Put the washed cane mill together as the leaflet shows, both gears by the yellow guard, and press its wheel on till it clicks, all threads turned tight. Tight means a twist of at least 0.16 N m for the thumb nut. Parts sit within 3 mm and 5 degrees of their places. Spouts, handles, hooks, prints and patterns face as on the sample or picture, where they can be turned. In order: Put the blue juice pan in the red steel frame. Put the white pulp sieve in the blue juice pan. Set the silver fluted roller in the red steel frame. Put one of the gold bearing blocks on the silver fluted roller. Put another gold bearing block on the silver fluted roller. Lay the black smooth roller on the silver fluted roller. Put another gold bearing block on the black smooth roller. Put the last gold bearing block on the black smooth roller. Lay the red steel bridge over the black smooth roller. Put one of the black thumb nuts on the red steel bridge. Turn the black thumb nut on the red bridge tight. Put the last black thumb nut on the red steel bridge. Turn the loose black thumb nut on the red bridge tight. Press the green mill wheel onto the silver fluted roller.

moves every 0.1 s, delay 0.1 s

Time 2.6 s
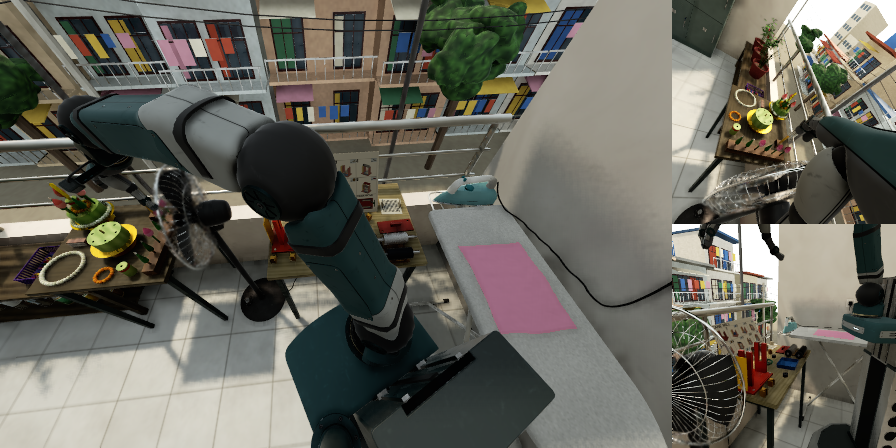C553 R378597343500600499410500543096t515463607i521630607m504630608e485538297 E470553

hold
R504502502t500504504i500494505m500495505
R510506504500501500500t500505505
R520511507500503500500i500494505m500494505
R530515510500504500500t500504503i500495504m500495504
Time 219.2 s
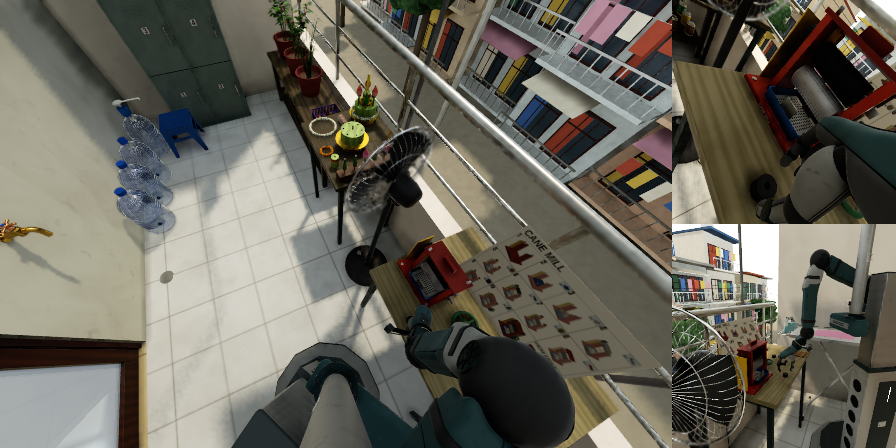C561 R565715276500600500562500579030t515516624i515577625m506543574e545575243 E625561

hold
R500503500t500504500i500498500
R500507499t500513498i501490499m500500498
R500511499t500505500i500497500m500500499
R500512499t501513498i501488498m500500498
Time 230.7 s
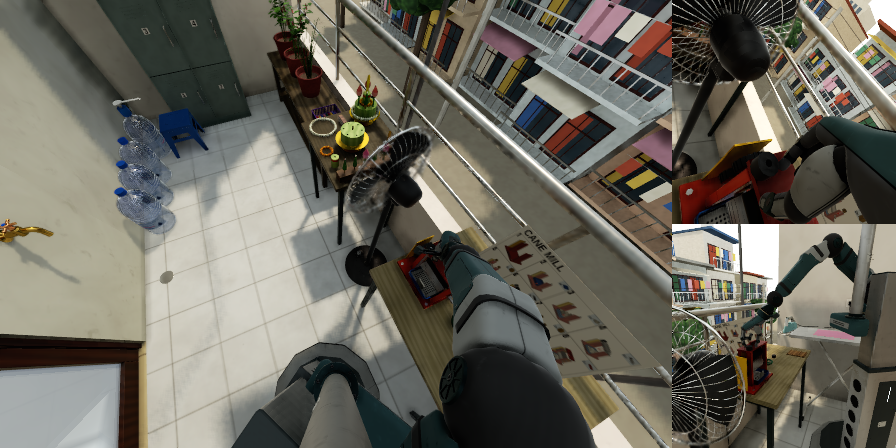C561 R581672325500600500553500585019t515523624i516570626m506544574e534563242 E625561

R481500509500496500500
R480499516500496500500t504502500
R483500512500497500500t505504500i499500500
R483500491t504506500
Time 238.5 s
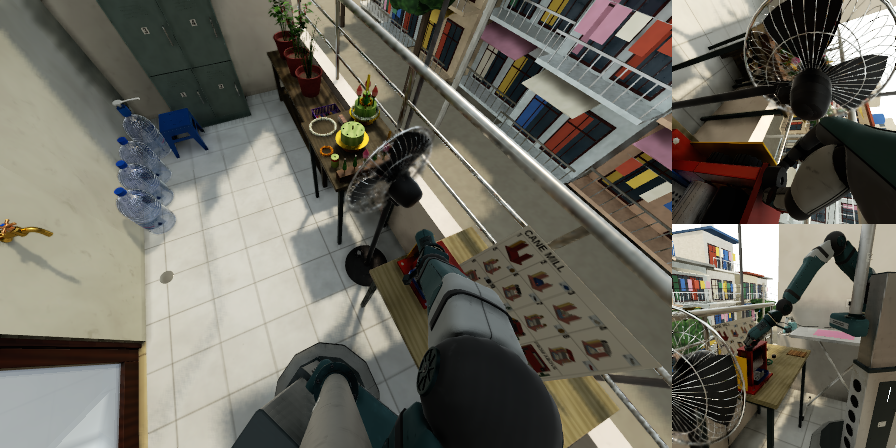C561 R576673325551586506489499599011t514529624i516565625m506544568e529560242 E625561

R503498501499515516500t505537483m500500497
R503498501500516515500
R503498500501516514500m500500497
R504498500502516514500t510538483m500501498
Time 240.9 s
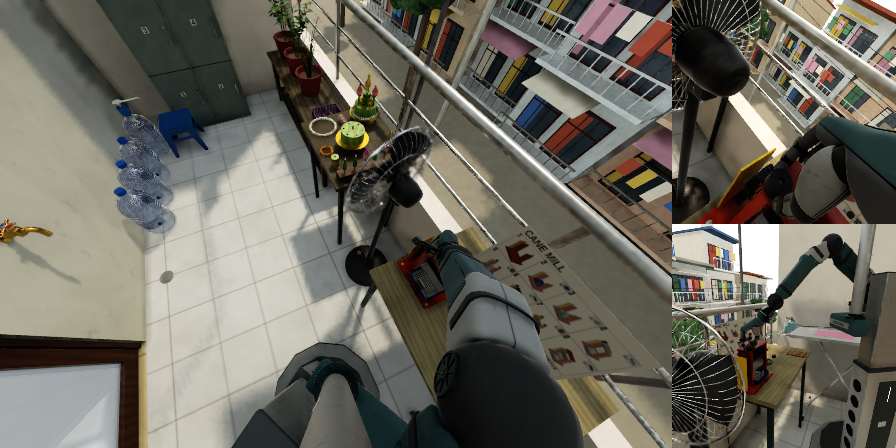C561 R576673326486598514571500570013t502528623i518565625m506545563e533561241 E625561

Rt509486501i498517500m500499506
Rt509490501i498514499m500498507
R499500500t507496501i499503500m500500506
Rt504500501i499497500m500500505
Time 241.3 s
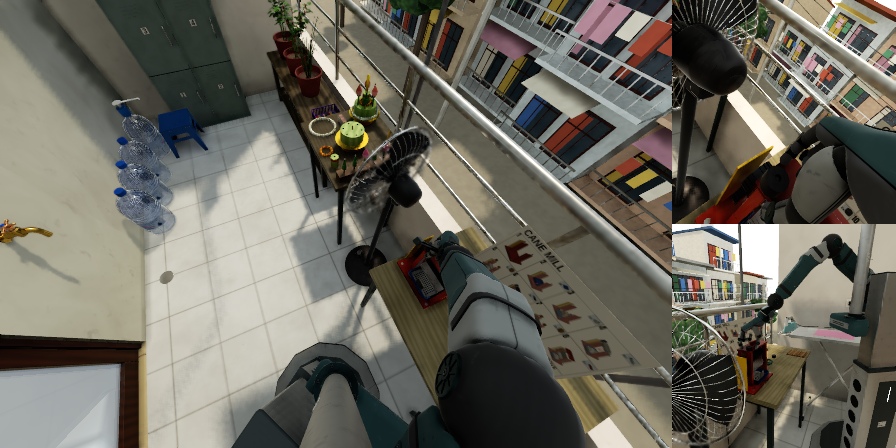C561 R576673325486598514571500570032t512515624i516581625m506543571e533561241 E625561

hold
R500497500m500500502
R500494500
R500488499t501500500
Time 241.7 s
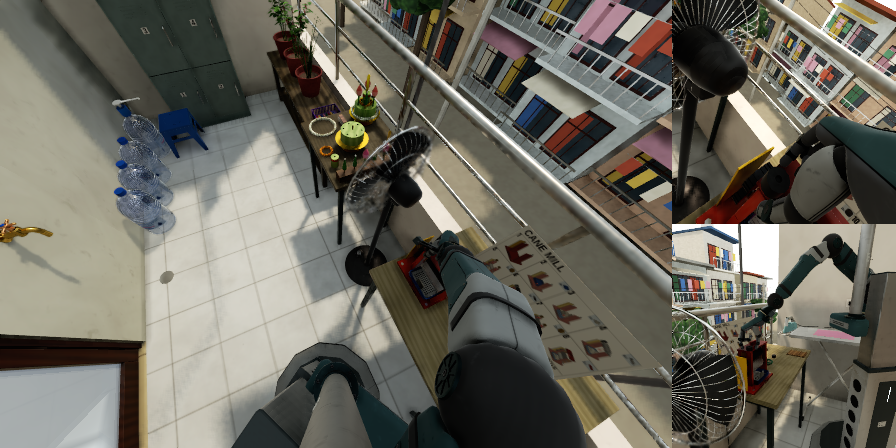C561 R576672325486598514571500570030t514516625i515577625m506544574e532560240 E625561

R500482499
R500482500
R500486500
R500492499
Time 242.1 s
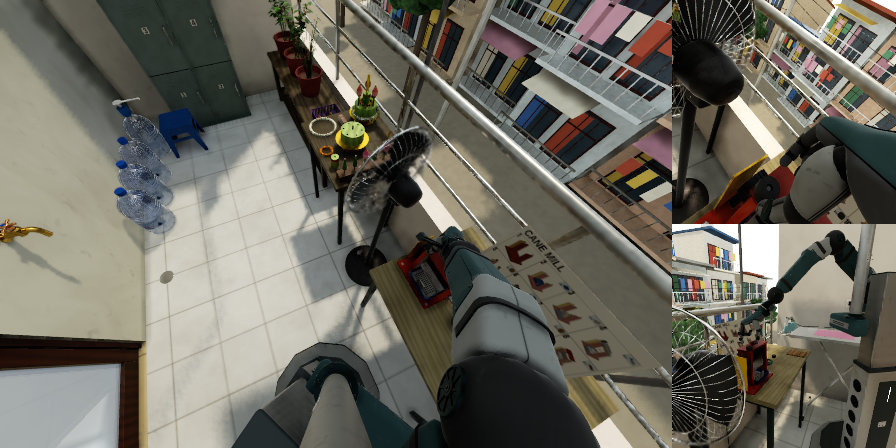C561 R576665325486598514571500570030t515516625i515577625m506544574e531556238 E625561

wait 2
R500500500
hold
R502500498
R504500494500501500500
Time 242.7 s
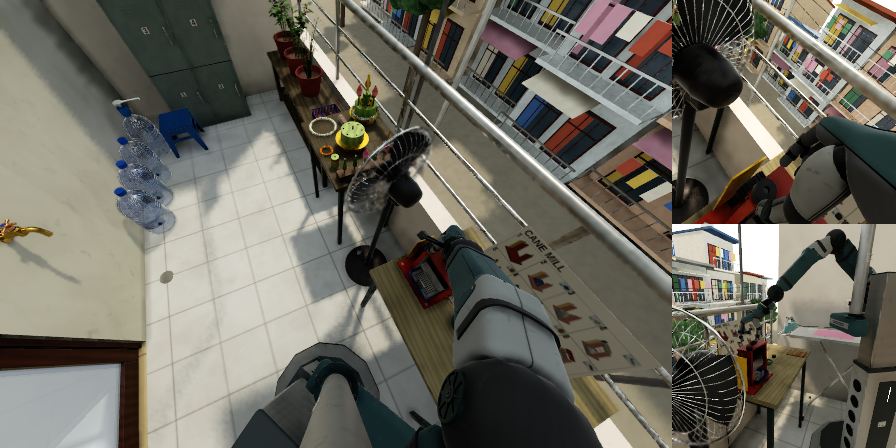C561 R577664325486598514571500570030t515516625i515577625m506544574e531556237 E625561

R509500486500502499500
R514500477499503499500
R520499469499504499500
R525499462498504498500
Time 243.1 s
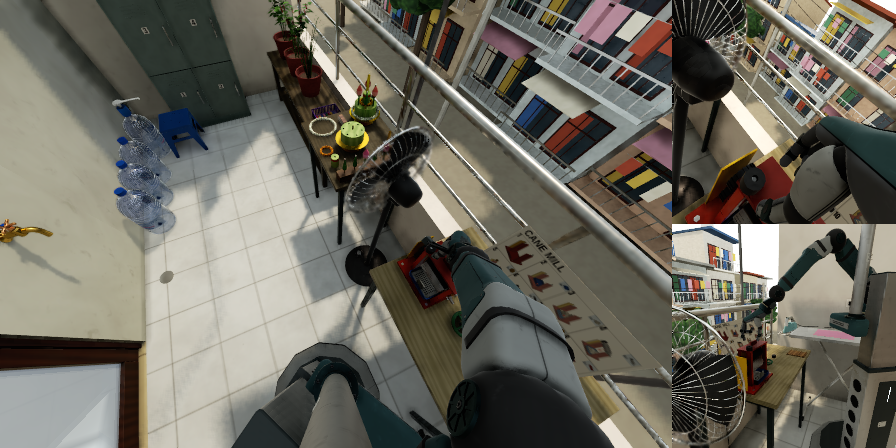C561 R581664318488598513574500568030t515516625i515577625m506544574e533553233 E625561

R527500457498504498500
R527499456498505498500
R527500456498505498500i500501500
R528500456497505498500
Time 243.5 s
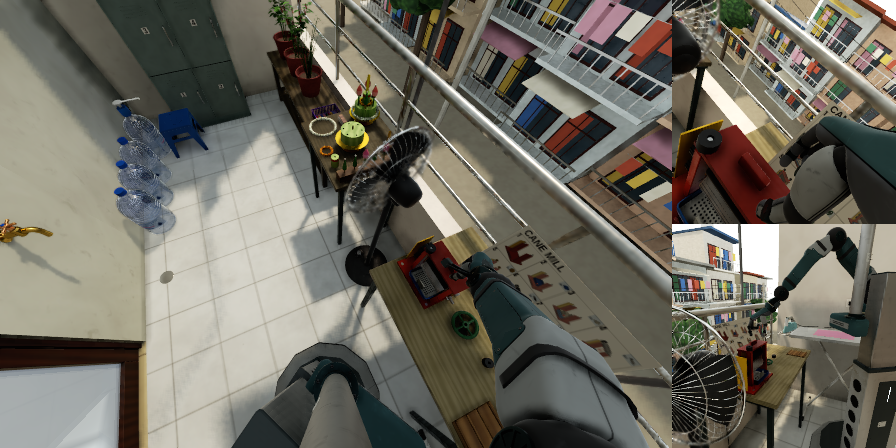C561 R593664300492599512578499562030t515516625i515577625m506544574e536549225 E625561

R527503455497505498500
R527506456497506498500
R526512457497506498500
R525519458497505499500
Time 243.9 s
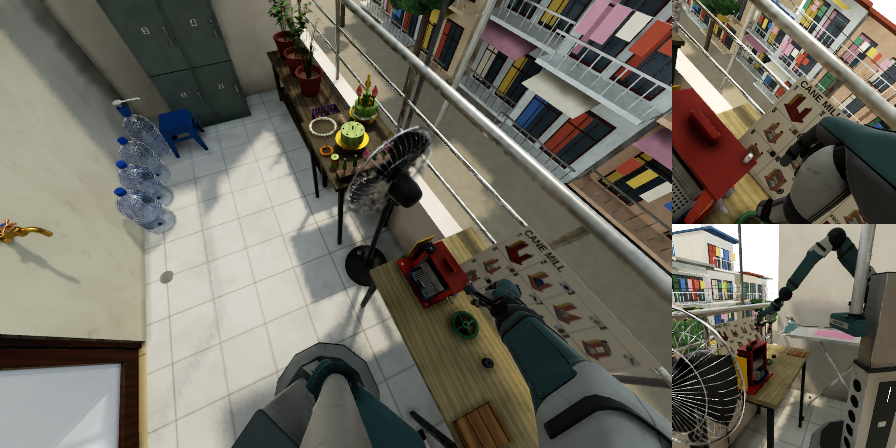C561 R604666281495600508583499556030t515516625i515578625m506544574e541548219 E625561

R523525461498505499500
R520531464498505499500
R518536467498504499500
R517538470498503499500
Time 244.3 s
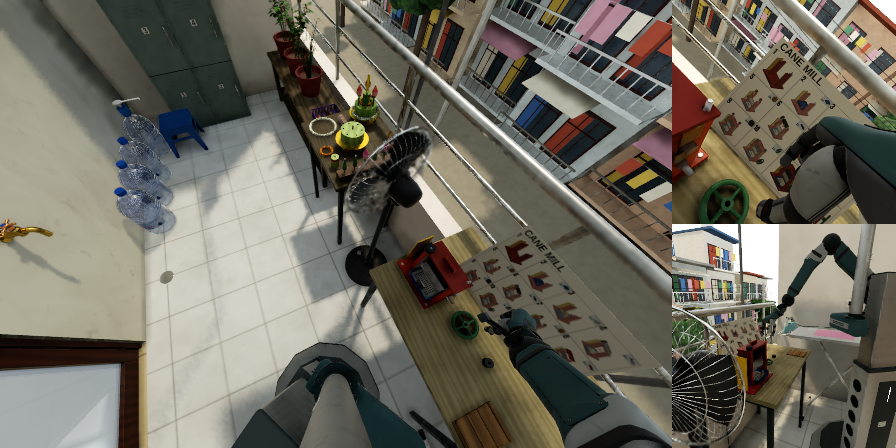C561 R613678265497600505587500549030t515516625i515578625m506544574e551555217 E625561

R516539471498503499500
R516540471498504499500
R516540471498504499500
R515540471498504499500
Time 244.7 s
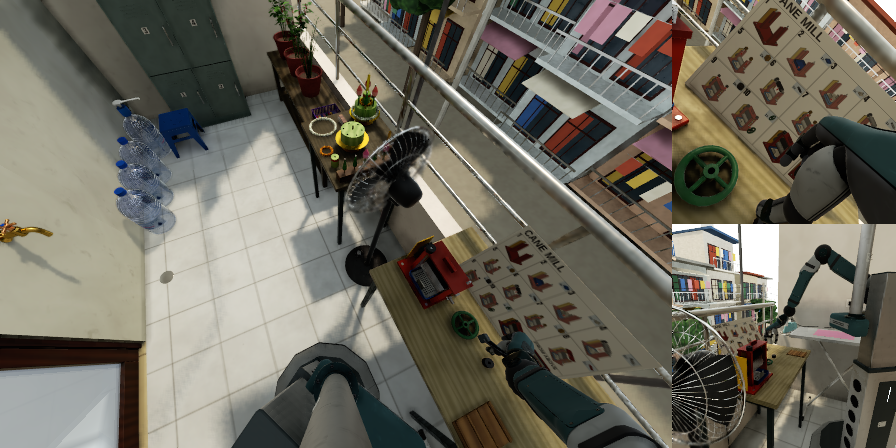C561 R620695253499600502590500544030t515516625i515578625m506544574e562566216 E625561

R513537475499503498500
R510534480499502499500
R507527487
R503519494
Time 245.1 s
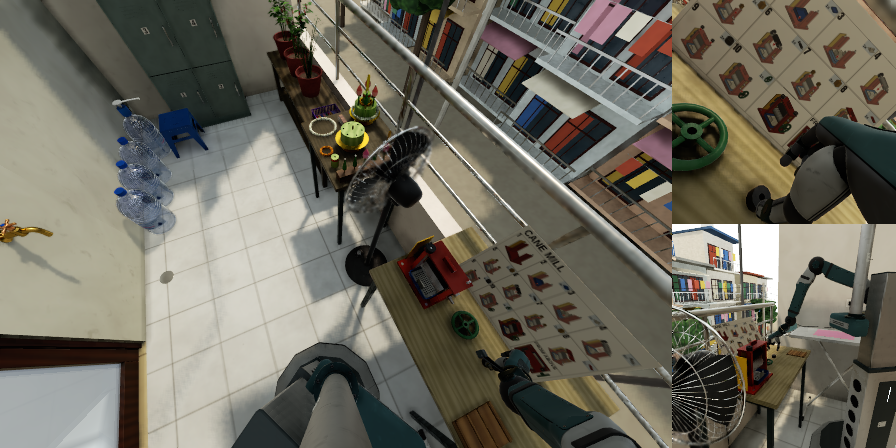C561 R625711244500600500591500541030t515516625i515578625m506544574e569578214 E625561

R500510497500500499500
R500503499
hold
hold
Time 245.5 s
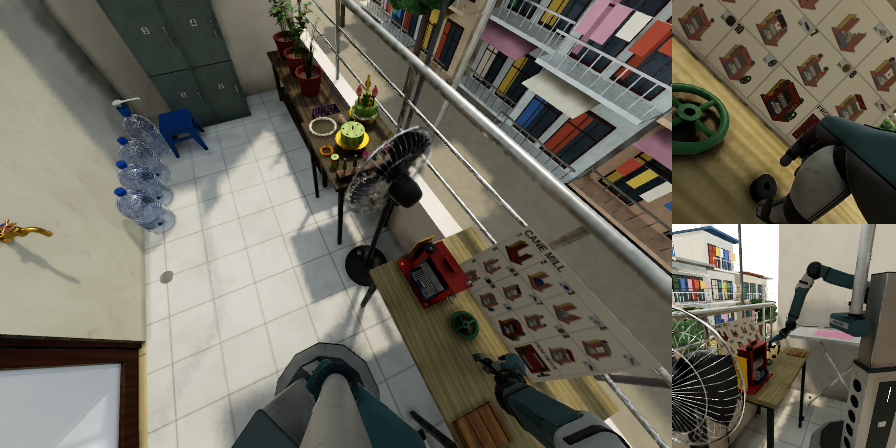C561 R626715243501600500591500541030t515516625i515578625m506544574e570581214 E625561

R500503499t500504500i500496500
R500506499t501510499i501491499m500500499
R500510500t500503500i500497500m500500501
R499512500t501512498i501489498m500500499
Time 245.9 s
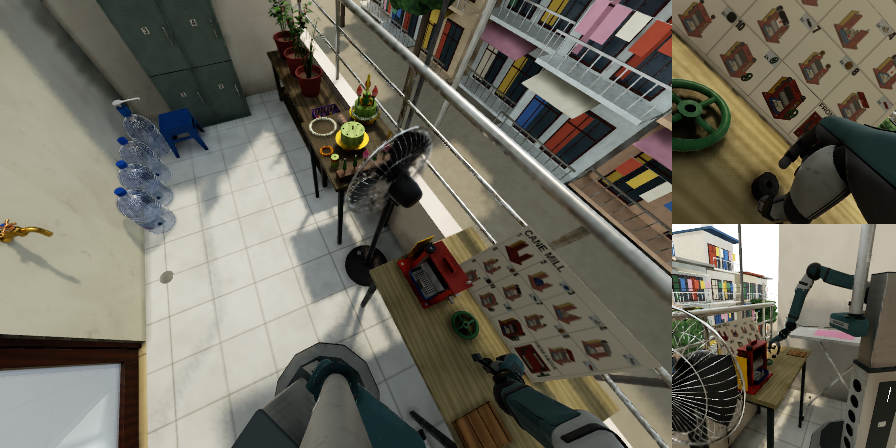C561 R626718243501600500591499540021t516522624i516572625m506543574e571583215 E625561

R499511500t500497500i500502500m500500501
R500507500
R500504500i499506501
Ri499502501
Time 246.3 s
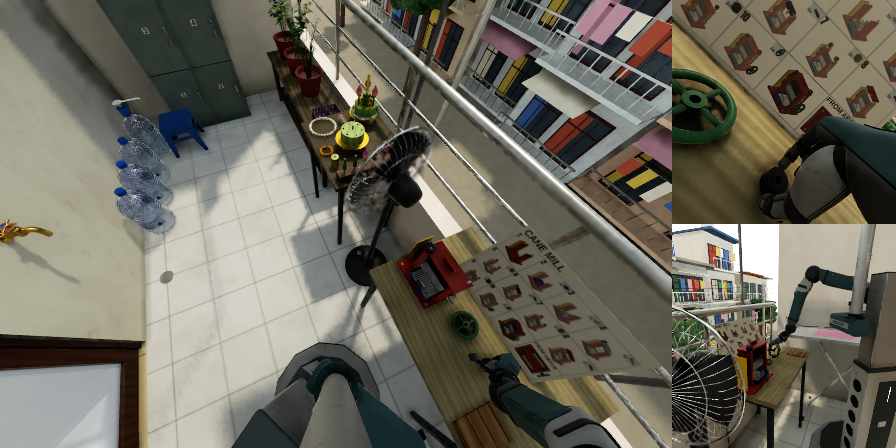C561 R626721243500600500591500541023t515520624i516574625m506543574e572586215 E625561

hold
hold
Rt500505500i500494500
hold
Rt500505500i500493499
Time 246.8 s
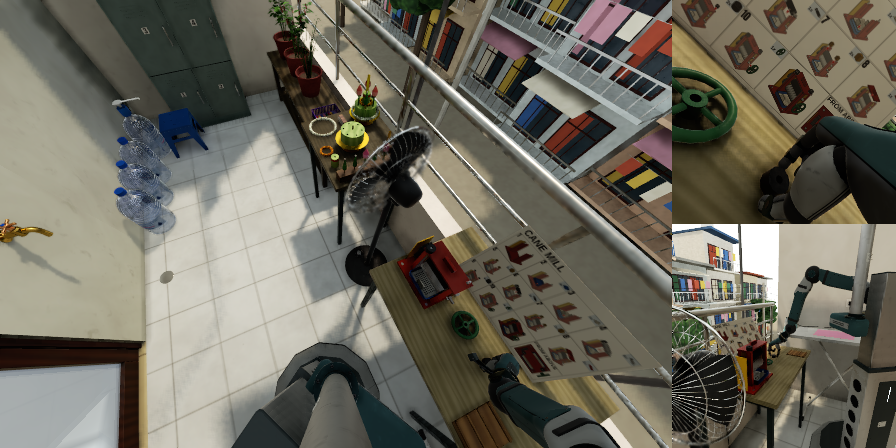C561 R626721243501600500591500541019t515523624i515570626m506543574e572586215 E625561

Rt499504500i500493499
Ri500494500
Rt500499500i501500500
Rt501504499i501497499m500500499
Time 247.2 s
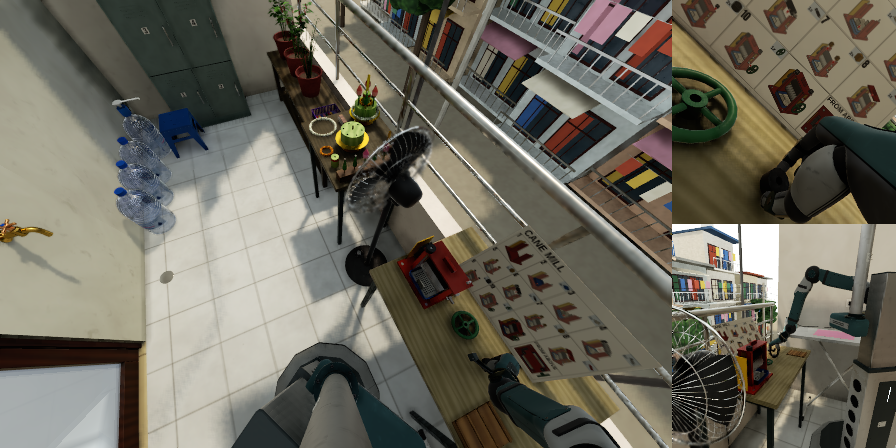C561 R626721243501600500591499541015t515525624i515566626m506543575e572586215 E625561

Rt501508498i501493498m500500497
Rt501510498i501491498
Rm500500497
Rt501510498i501491498m500500497
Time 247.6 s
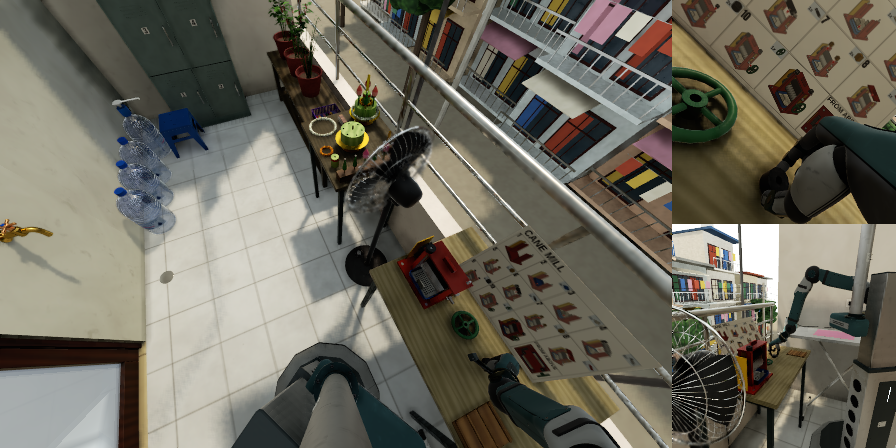C561 R626721243501600500591500541013t516526624i516565625m506544571e572586215 E625561

Rm500500497
Ri501490497m500500497
R500499499m500500497
R500494500
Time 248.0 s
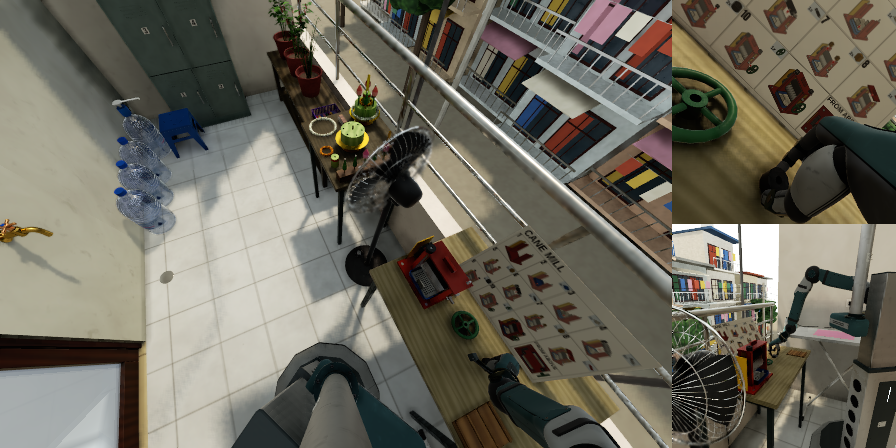C561 R626721243501600500591500541013t516526624i515565625m507544568e572586215 E625561

R499488501m500500497
R497482503
R496476507500499500500m500500497
R491473514500497501500
